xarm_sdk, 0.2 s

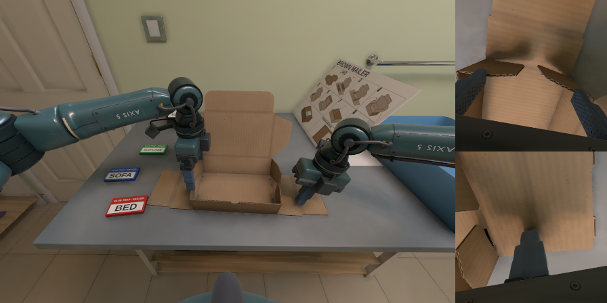R 411 -197 24, 1 22 -97, -6 -97 -22, 0. L 472 88 78, 0 0 -100, 100 -7 0, 107. Base. Head 0 38. Camera 114 0 416, 79 0 -61, 0 -100 0
right.set_servo_cartesian([411.5, -196.7, 24.1, -167.1, 0.3, -3.5])
right.set_gripper_position(0)
left.set_servo_cartesian([471.7, 88.2, 77.7, 179.9, -0.3, 86.0])
left.set_gripper_position(828)
base.move(0.0, 0.0, 0.0)
head.move(0.0, 37.7)

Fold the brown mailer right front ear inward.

right.set_servo_cartesian([426.5, -224.9, 36.3, -171.1, 0.1, -3.5])
right.set_gripper_position(1)
left.set_servo_cartesian([468.9, 88.6, 56.0, 180.4, -0.3, 86.0])
left.set_gripper_position(838)
base.move(-0.2, -0.1, 0.0)
